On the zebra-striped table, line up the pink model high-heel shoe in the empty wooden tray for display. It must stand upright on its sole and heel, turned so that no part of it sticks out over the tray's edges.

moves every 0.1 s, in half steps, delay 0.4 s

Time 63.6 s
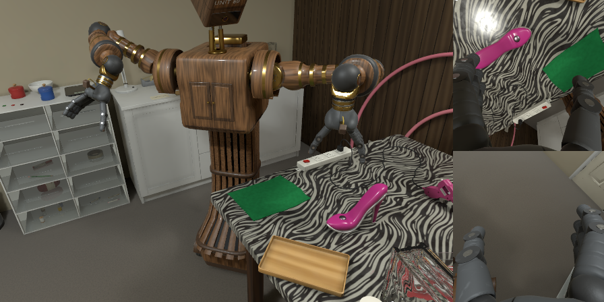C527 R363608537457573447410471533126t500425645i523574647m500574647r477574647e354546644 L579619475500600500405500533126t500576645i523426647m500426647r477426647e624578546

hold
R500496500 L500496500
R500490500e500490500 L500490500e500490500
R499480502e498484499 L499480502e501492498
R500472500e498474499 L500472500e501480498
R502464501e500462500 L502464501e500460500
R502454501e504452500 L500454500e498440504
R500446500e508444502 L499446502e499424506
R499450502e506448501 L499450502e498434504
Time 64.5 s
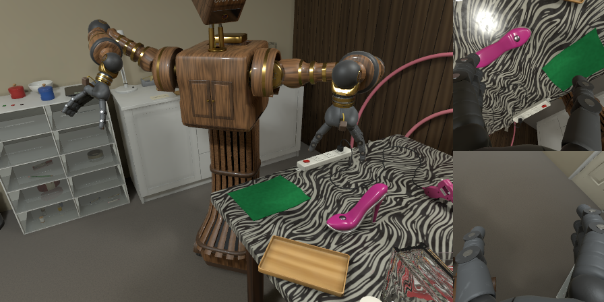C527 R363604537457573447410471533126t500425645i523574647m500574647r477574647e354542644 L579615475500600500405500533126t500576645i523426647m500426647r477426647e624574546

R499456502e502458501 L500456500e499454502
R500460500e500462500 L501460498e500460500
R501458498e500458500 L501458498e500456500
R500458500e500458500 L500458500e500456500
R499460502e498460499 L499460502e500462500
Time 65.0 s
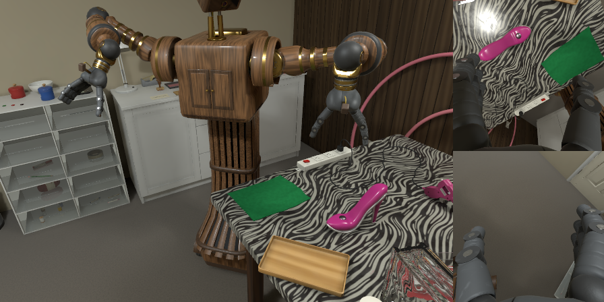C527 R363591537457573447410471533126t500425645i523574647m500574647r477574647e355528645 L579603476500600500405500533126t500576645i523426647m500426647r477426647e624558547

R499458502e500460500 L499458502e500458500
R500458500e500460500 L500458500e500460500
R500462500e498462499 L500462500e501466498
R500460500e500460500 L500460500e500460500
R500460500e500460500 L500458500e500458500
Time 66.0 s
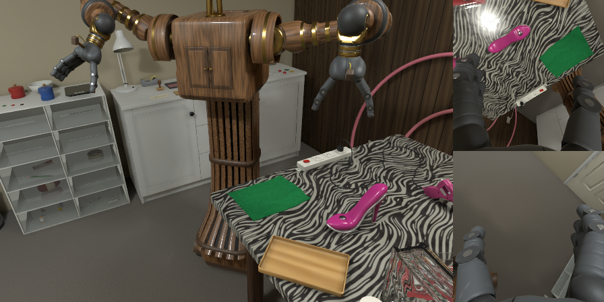C527 R363567537457573447410471533126t500425645i523574647m500574647r477574647e355506645 L579579475500600500405500533126t500576645i523426647m500426647r477426647e624535547

R502458501e500458500 L500458500e500458500
R500456500e502458501 L499456502e500456500
R499456502e500460500 L499458502e500458500
R499458502e500460500 L502458501e500460500
R500462500e498462499 L500462500e501466498
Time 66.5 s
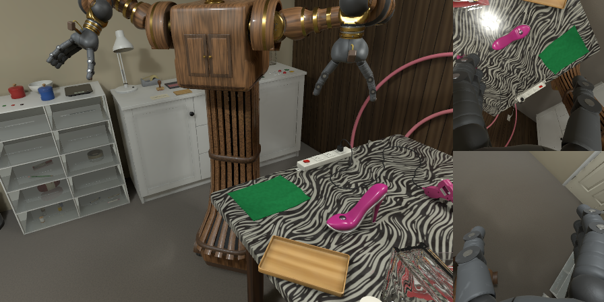C527 R363556537457573447410471533126t500425645i523574647m500574647r477574647e355494645 L579568475500600500405500533126t500576645i523426647m500426647r477426647e624524547

R500470500e490472497 L500468500e503492495
R500478500e490484497 L500478500e501504494
R500488500e496490498 L500488500e500500496
hold
hold
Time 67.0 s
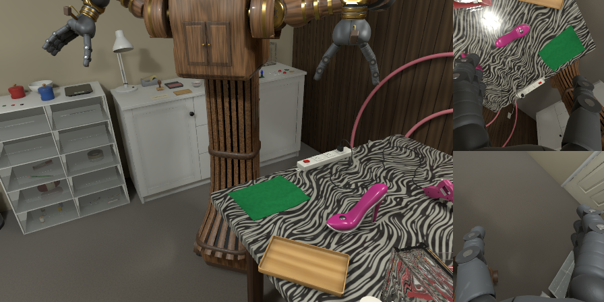C527 R363547537457573447410471533126t500425645i523574647m500574647r477574647e354484645 L579558475500600500405500532126t500576645i523426647m500426647r477426647e624516547

L500508500498496499500t500496500i500504500m500504500r500504500
L497518496498492499500t500488500i500512500m500512500r500512500e500516496
L497530494498486499500t500488500i500512500m500512500r500512500e498512495
L499540490496478495500t500490500i500511500m500511500r500511500e498526492
L500548488493472492500t500493500i500511500m500511500r500511500e499532493
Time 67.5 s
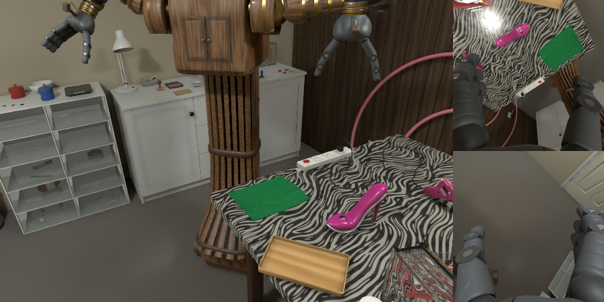C527 R363545537457573447410471533126t500425645i523574647m500574647r477574647e354483644 L579558475500600500405500531126t500574645i523428647m500428647r477428647e624518546

L502554488491468491500t500494500i500511500m500511500r500511500e498504495
R502500501 L503562490491466491500t500494500i500510500m500510500r500510500e497510496
L502566492490464493500t500493500i500504500m500504500r500504500e498532495
L502570492488464493500t500492499i500504500m500504500r500504500
Re500500500 L504572493488464493500t500496500i500500499m500500499r500500499e497552501
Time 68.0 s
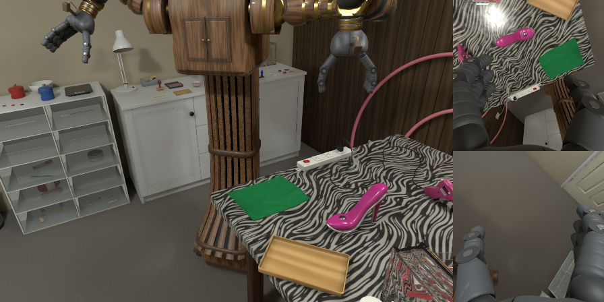C527 R363545537457573447410471533126t500425645i523574647m500574647r477574647e354483645 L579571472507600495401508507095t500560646i523447647m500447647r477447647e624523545

L505570496488464493500t500496500i500505500m500505500r500505500e495558502
L507568499487464495500t500499500i500501500m500501500r500501500
L509566500487464495500t500496500i500503500m500503500r500503500
L511564501487464495500t500486499i500506500m500506500r500506500
L511566504484464496500t500497500i500501500m500501500r500501500
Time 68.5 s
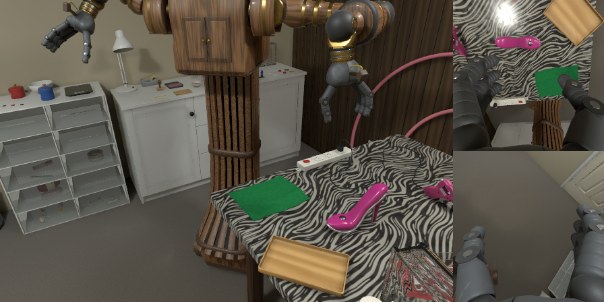C527 R363545537457573447410471533126t500425645i523574647m500574647r477574647e354483644 L580589470515598490404512475084t500553646i523451646m500451646r477451646e623534545

L517568507484466496500i500498500m500498500r500498500
L518568510483466498500t500504500
L517566511482464499500
L518564512482466499500
L521562511482466499500
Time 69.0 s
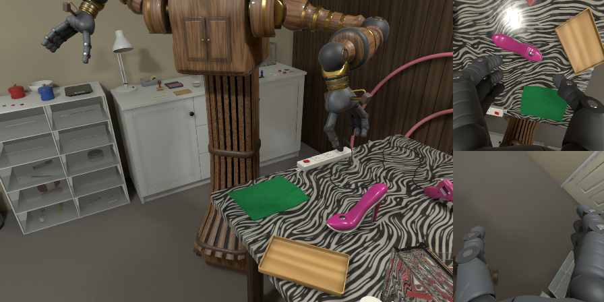C527 R363545537457573447410471533126t500425645i523574647m500574647r477574647e354483644 L584607471524596483418510443074t500547645i523455647m500455647r477455647e623545548

L525560513481466501500
L525560516481468501500
L527558517478468502500
L529556518477468504500
L529552518479468505500
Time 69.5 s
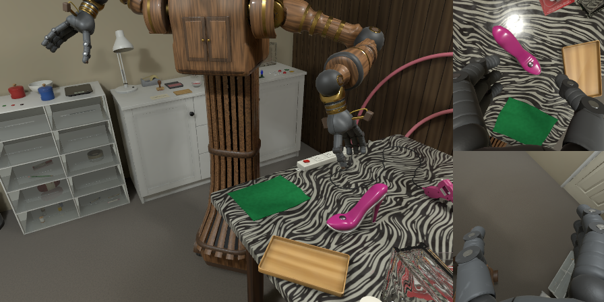C527 R363545537457573447410471533126t500425645i523574647m500574647r477574647e354483644 L589625474530592476442498419079t500549645i523453647m500453647r477453647e622554555

L530550516479468505500
L530544512480472507500
L527536508481476506500
L522528505484480505500
L519520503488482505500
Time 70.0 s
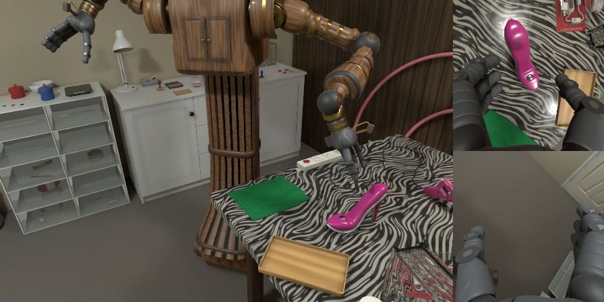C527 R363545537457573447410471533126t500425645i523574647m500574647r477574647e354483644 L597640478536588468469479407079t500549645i523453647m500453647r477453647e622560563

L514512503491488504500
L508508502494492503500
L504504500
hold
hold
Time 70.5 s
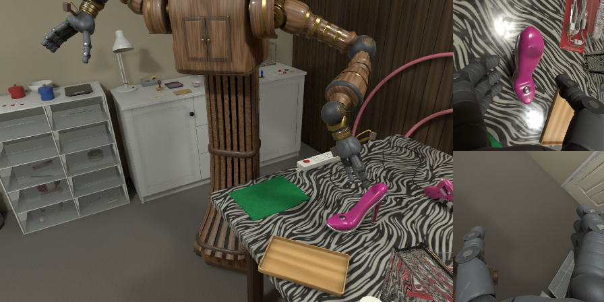C527 R363545537457573447410471533126t500425645i523574647m500574647r477574647e354483644 L603647479537585463487466407079t500549645i523453647m500453647r477453647e622561567

L502500501500504500500t500495500i500504500m500504500r500504500
L504502500500506500500t500494500i500505500m500505500r500505500
L510506499498510499500i500505500m500505500r500505500
L515510497498516499500t500494499
L516512495498520499500t500500499
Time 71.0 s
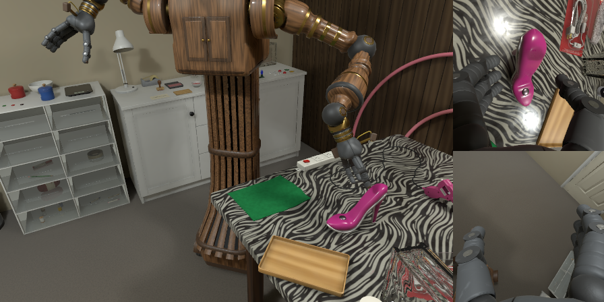C527 R363545537457573447410471533126t500425645i523574647m500574647r477574647e354483644 L604648479537585462488464407078t500549645i523453647m500453647r477453647e623561567

L519516494498522499500t500497500i500504500m500504500r500504500
L524520490498518499500t500501500i500501500m500501500r500501500
L524522486500514500500
L521524486i500499500m500499500r500499500
L517520486t500499500i500501500m500501500r500501500
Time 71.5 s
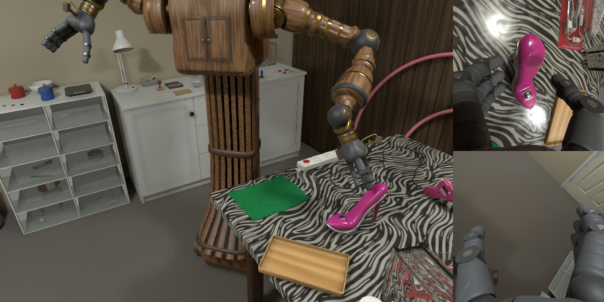C527 R363545537457573447410471533126t500425645i523574647m500574647r477574647e354483644 L608651478532584456474463411068t500543645i523458647m500458647r477458647e625555566

L512516491t500496500i500502500m500502500r500502500
L508510493t500498500
Lt500495500i500503500m500503500r500503500
Lt500499500i500501500m500501500r500501500
hold
